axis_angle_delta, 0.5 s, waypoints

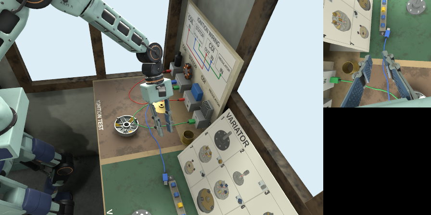R 597 -104 150, 15 -47 -87, -96 -29 0, 29. Base. Camera 399 -578 796, 24 65 -72, 96 -26 9

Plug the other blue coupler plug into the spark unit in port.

position: -0.7 -8.7 -3.9; rotation: 0.00 0.00 -1.00 21.2
